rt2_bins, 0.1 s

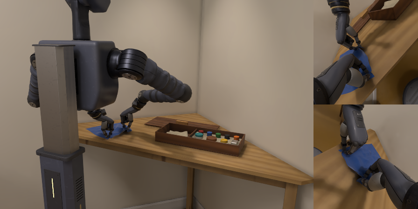R 453 23 33, 0 0 -100, -8 100 0, 0, tips 15 40 123, 16 55 124, 7 45 62, -10 43 56, -22 42 51. L 334 78 14, 0 0 -100, -94 33 0, 0, tips 16 -40 122, 16 -55 123, 7 -45 63, -10 -43 56, -22 -41 51. Base. Camera -895 -743 550, 89 38 -24, 40 -92 1

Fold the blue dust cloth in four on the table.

0 128 128 131 128 128 129 255 128 128 128 128 128 128 128 128 128 128 128 128 128 128 128 129 128 133 128 128 127 255 128 127 128 128 128 128 128 128 128 128 128 128 128 128 128 128 128 128
